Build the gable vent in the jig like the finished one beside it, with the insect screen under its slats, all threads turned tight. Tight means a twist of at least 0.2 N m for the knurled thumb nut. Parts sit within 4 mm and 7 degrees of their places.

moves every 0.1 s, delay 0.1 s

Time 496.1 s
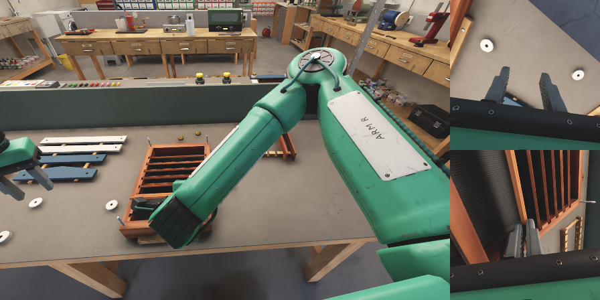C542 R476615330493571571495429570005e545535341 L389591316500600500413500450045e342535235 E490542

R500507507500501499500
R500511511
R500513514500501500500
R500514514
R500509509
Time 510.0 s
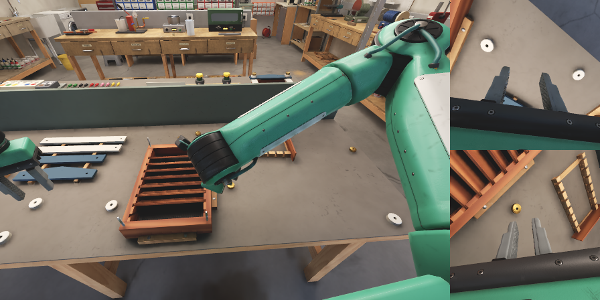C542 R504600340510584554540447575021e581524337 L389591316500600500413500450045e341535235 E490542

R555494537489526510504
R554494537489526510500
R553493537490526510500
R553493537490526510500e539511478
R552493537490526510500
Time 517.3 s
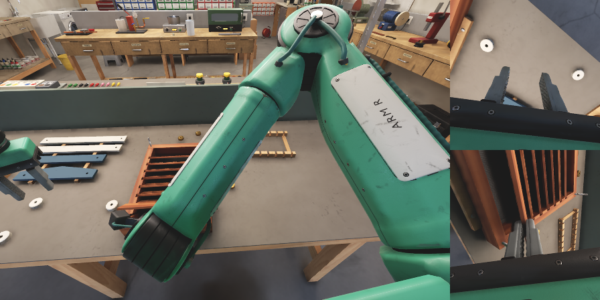C542 R477604315496572570495430571005e536519333 L389591316500600500413500450045e342535236 E490542

hold
R502506496
R502514492501499501500
R502518490501499502500
R502516490500499503500
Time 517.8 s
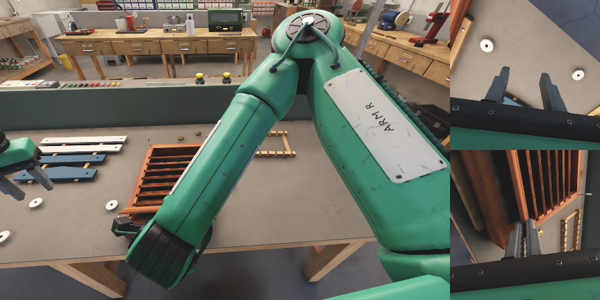C542 R477608314495571570495430571005e534520334 L389591316500600500413500450045e342535236 E490542

R502512495
R502507501
R502504502500501502500
R502503499500502503500
R502503500
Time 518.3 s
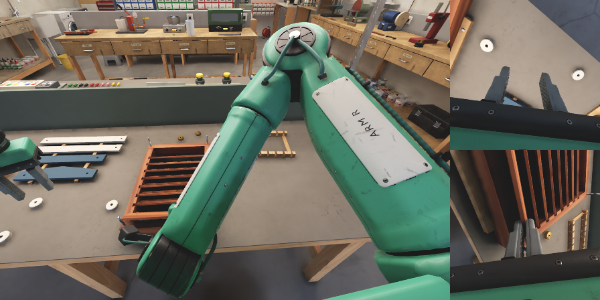C542 R478613313492571570498430571005e531524334 L389591316500600500413500450045e342535236 E490542

R502504502
R502503502500498498500
R502502501500497495500
R501502501
R501503503500501498500
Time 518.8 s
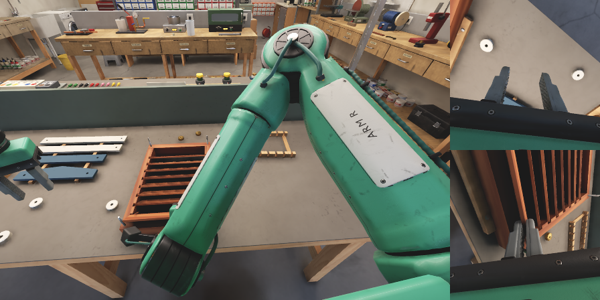C542 R478615313493571570494430571005e531525335 L389591316500600500413500450045e342535236 E490542

R500505505500502499500
R500506507
hold
hold
R501499499
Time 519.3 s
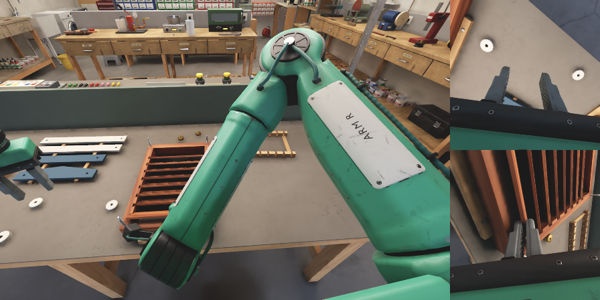C542 R477617316495571570495430571005e531526335 L389591316500600500413500450045e342535236 E490542

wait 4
R500499498
hold
hold
hold
R502498500500501500510
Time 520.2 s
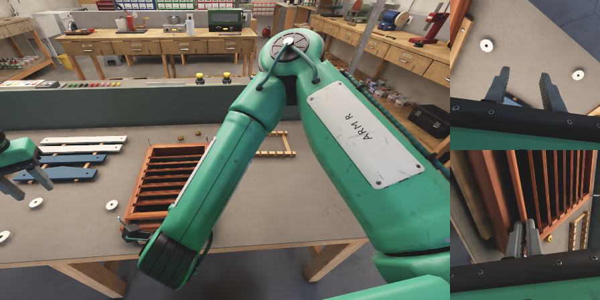C542 R477617316495571570495430571005e530526335 L389591316500600500413500450045e342535236 E490542

R502498501500501500508
R501498500
hold
hold
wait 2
R501497498
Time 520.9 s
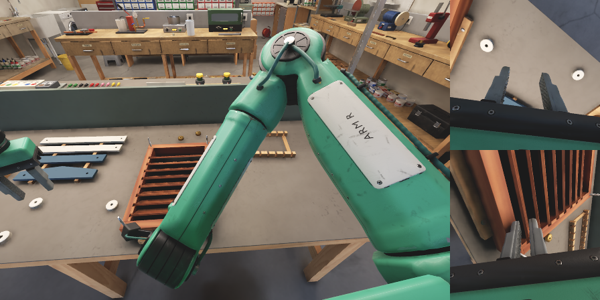C542 R477617316496571570495430571013e530526335 L389591316500600500413500450045e342535236 E490542

R502483488
R503468479
R508457479500501501500e510477494
R515455487499504502505e521474495
R526466499497513505500e529468494
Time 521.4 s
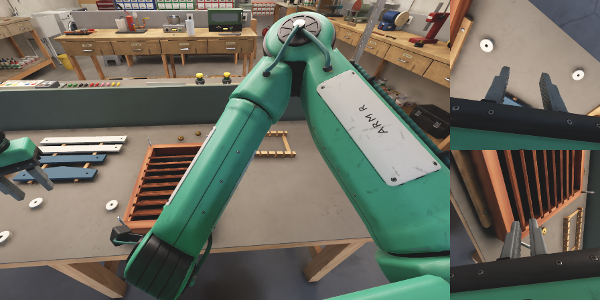C542 R478605310496571570496430571013e532520333 L389591316500600500413500450045e342535236 E490542

R535482509495523509505e536478499
R543493514494528511500e547494507
R546497516493529512505
R548497517494529512500
R549497517494529512505
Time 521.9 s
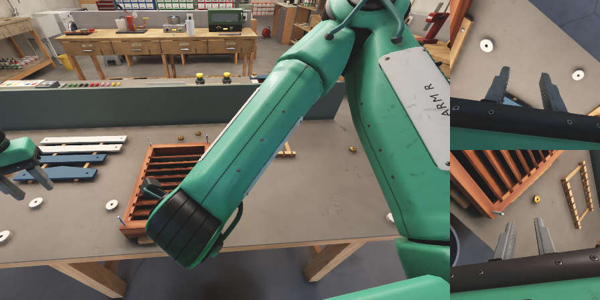C542 R496596314510578562533438571028e553512334 L389591316500600500413500450045e342535236 E490542

R548498516494529511500
R547498516493529511505
R547498516493528511500e572512488
R547497516494528511504
R547497516494529511500
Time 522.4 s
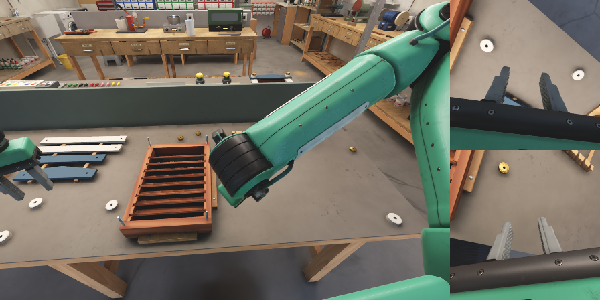C542 R520595323521587544577458548038e590518332 L389591316500600500413500450045e342535235 E490542

R546497516494529512503
R545497516494528512500
R545497516494528511500e558520464
R545497516494529511500e552520462
R545497515494529511500e546522461
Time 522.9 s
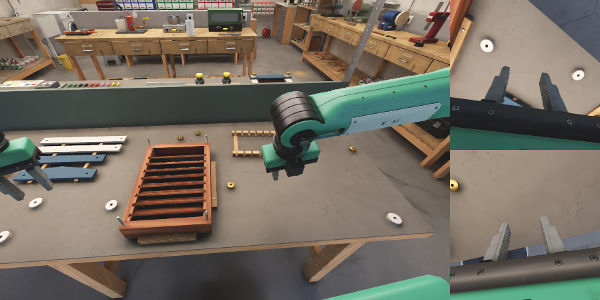C542 R543594331519596522598480505045e624528317 L388591316500600500413500450045e341535235 E490542

R544497516494529511500e542522461
R544497516494528511500
R543496516494528511500
R540497515494526510500
R525498510496517507500
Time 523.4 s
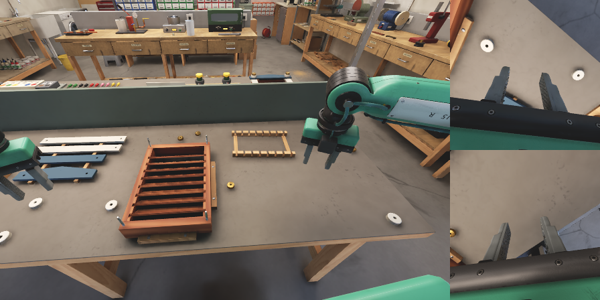C542 R565592340505600504590497456045e645540296 L388591316500600500413500450045e341535235 E490542

R510499503499507502500
R500499499
hold
hold
hold
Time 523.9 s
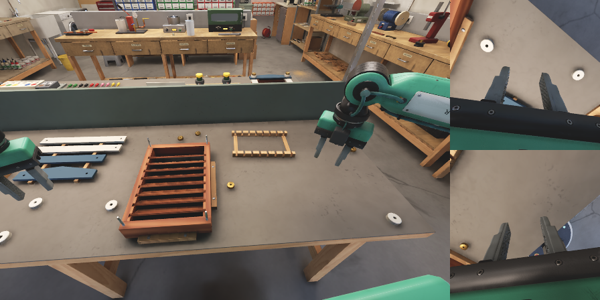C542 R572592343500600500582500442045e649543291 L389591316500600500413500450045e341535236 E490542

E508500
R500499499 E531500
E559500
E576500
E571500
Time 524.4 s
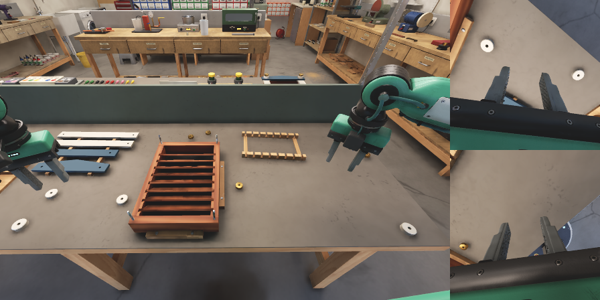C542 R587592332500600500573500432045e656543270 L401591331500600500407500463045e343535258 E498542

E547500
hold
hold
hold
hold
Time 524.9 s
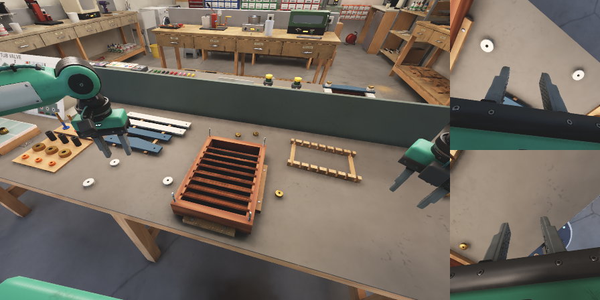C542 R606592312500600500558500418045e661543238 L424591349500600500402500482045e352535289 E510542

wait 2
B500501499
B501508495
B503521488
B505534480
B507545473
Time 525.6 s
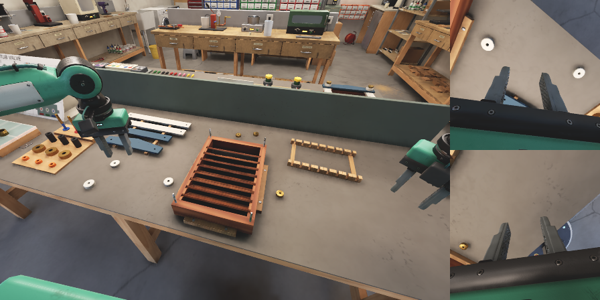C542 R605592312500600500557500418045e659543238 L424590349500600500402500483045e351535290 E510542

B508554468
B509561464
B510564461
B511565461
B510562462
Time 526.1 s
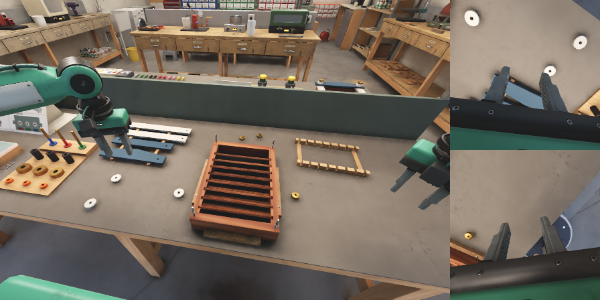C542 R606592312500600500557500418045e658543236 L424591349500600500402500483045e350535293 E510542

B509557465
B507549470
B506540477
B504528483
B502515491
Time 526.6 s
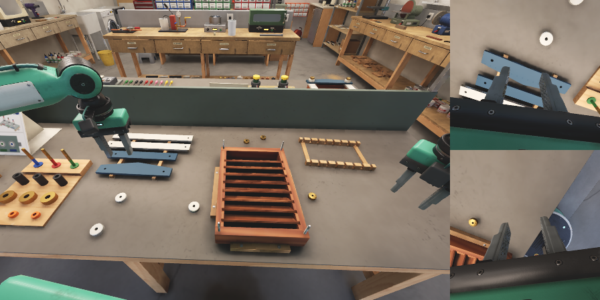C542 R606592312500600500557500418045e662543237 L425591349501600500402500483045e353535289 E510542

hold
hold
hold
hold
hold
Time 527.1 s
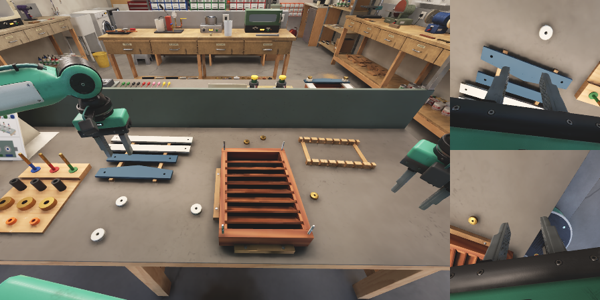C542 R606592312500600500557500418045e660543237 L424590349500600500401500483045e352535290 E510542

hold
hold
hold
L488502519500487500500
L474506539500475500503e504508511
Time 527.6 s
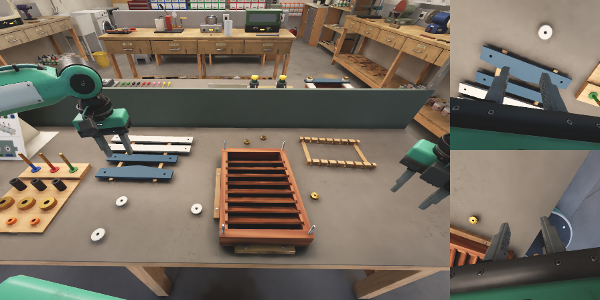C542 R606592312500600500557500418045e661543237 L424591349500600500402500483045e352535289 E510542

L467509549500469500500e506507514
L468509549500469500504e509501516
L468507550501468500500e512495518
L468507549501468501500e514494520
L468507549501469501500e517495524
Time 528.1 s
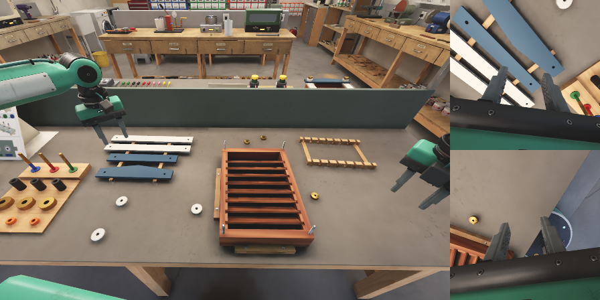C542 R606592312500600500557500418045e661543237 L410595372501600499423500437050e356536296 E510542

L468508549501469501500e519497526
L468507549501468500500e522498529
L468507550501468500500e526499531
L469507550501468501500e531502535
L471506546501471501500e533506536
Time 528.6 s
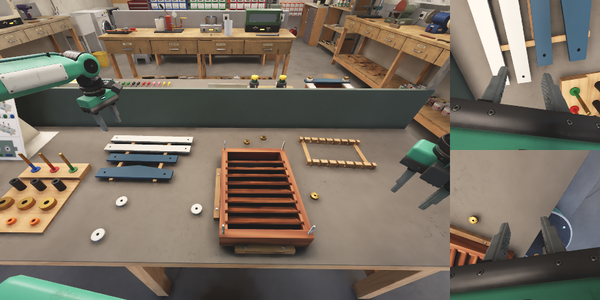C542 R606592312500600500557500418045e661543237 L393600398501600499469500405050e366535309 E510542

L482503529501481501500
L493500510
hold
hold
hold
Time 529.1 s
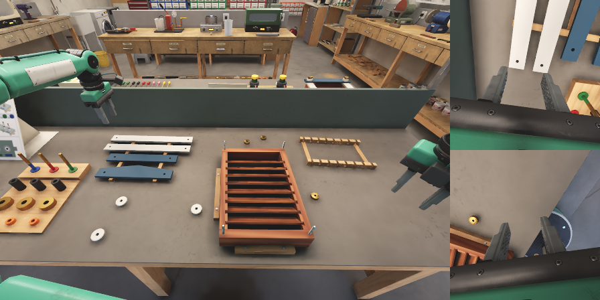C542 R606592311500600500557500418045e661543237 L385602410500600500496500400050e374536318 E510542

hold
L501500501
hold
hold
hold
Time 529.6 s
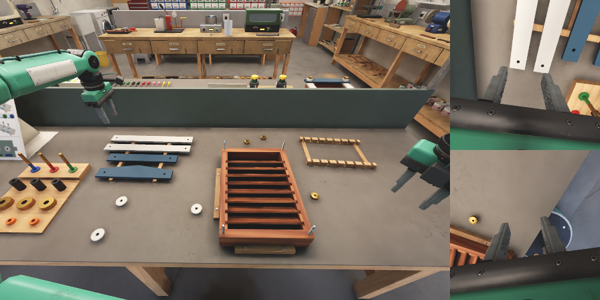C542 R606592311500600500557500418045e661543237 L385602411499600500496500400050e375536318 E510542

L510523503
L519547507500499499500
L520559507e515524517
L513551505e513520513
L507537501501500500500e508517509
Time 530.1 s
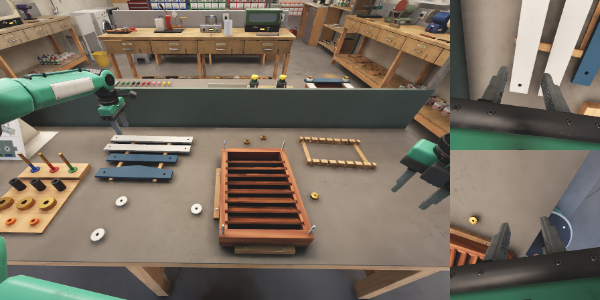C542 R606592312500600500557500418045e661543237 L391621413500600499497499400050e378543322 E510542

L502523499e505513506
L500510499e504507504
L500503499e504503504
hold
hold
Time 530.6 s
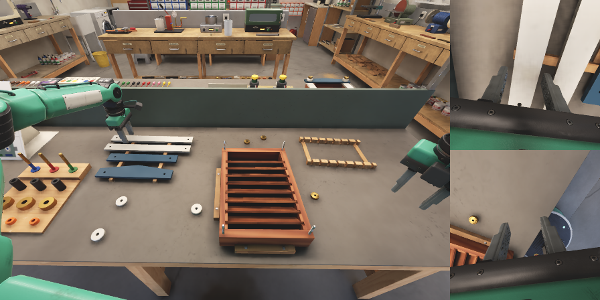C542 R606592311500600500557500418045e661543237 L392630414500600500497500400050e380548324 E510542

hold
hold
L499498498
hold
L499498498
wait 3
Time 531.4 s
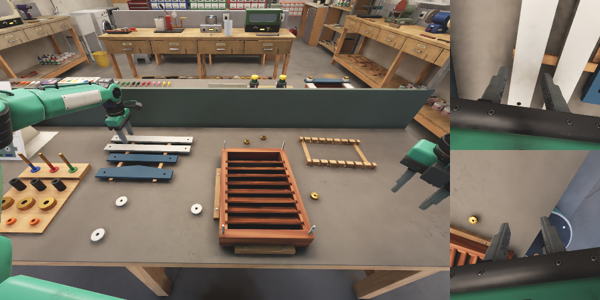C542 R606592311500600500557500418045e661543237 L392629413500600500497500400050e379547324 E510542

L500499499500500500460
L500499499500500500460
L501499499500500500460
L501499499500500500490
L500489499500500500490
L500473498500500500490
